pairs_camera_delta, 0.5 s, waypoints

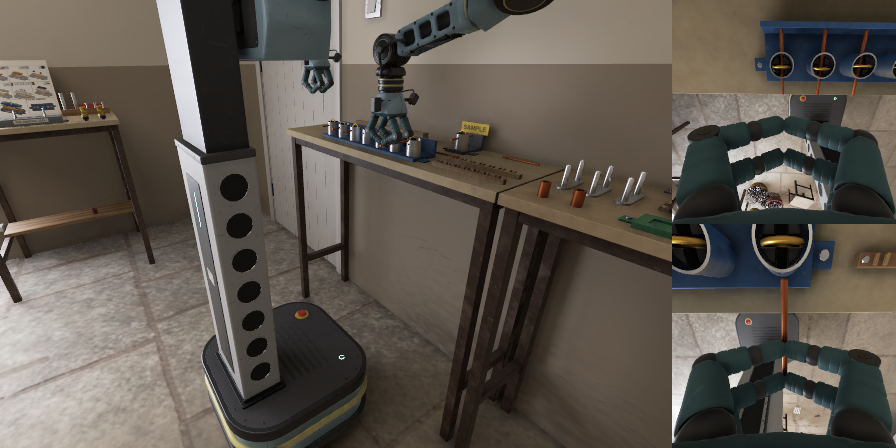R 130 -192 872, 1 91 42, 57 34 -75, 0, tips 19 -5 108, 19 7 108, -19 7 108, -19 -6 108. L -59 -420 1132, 1 90 43, 57 35 -75, 0, tips 19 7 108, 19 -7 109, -19 -7 108, -19 6 108. Base. Camera 1063, -1 -90 -43

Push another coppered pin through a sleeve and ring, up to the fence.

R: position x=-1 y=+10 z=+5 rotation rx=+0.3 ry=-0.1 rz=+0.1 thumb thumb_x=+0 thumb_y=+7 thumb_z=-6 index index_x=+0 index_y=-12 index_z=-11 middle middle_x=+0 middle_y=-11 middle_z=-10 ring ring_x=+0 ring_y=+11 ring_z=-10 | L: position x=+0 y=+0 z=+0 thumb thumb_x=+0 thumb_y=-1 thumb_z=-1 index index_x=+0 index_y=+1 index_z=-1 middle middle_x=+0 middle_y=+1 middle_z=-1 ring ring_x=+0 ring_y=-1 ring_z=-1 | base forward=+0 left=+0 turn_left=+0.0
